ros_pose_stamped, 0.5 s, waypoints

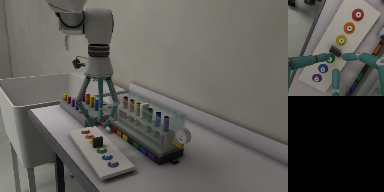R 360 -390 104, 0 0 -100, 95 -32 0, 30, tips 0 -22 199, 18 11 199, -19 11 199. Base. Camera -109 -895 411, 77 56 -30, 60 -80 5
pose: {position: {x: 0.3603, y: -0.3895, z: 0.1042}, orientation: {x: -0.813, y: -0.582, z: 0.000, w: 0.000}}
gripper: {position: 0.0302}
thumb: {thumb_x: 0.0000, thumb_y: -0.0218, thumb_z: 0.1992}
index: {index_x: 0.0184, index_y: 0.0108, index_z: 0.1993}
middle: {middle_x: -0.0187, middle_y: 0.0105, middle_z: 0.1994}
base: {forward: 0.0000, left: 0.0000, turn_left: 0.000}

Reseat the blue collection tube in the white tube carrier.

pose: {position: {x: 0.4227, y: -0.4407, z: 0.1684}, orientation: {x: -0.682, y: -0.732, z: 0.002, w: -0.001}}
gripper: {position: 0.0197}
thumb: {thumb_x: 0.0000, thumb_y: -0.0172, thumb_z: 0.1992}
index: {index_x: 0.0152, index_y: 0.0081, index_z: 0.1993}
middle: {middle_x: -0.0145, middle_y: 0.0088, middle_z: 0.1994}
base: {forward: 0.0000, left: 0.0001, turn_left: 0.000}
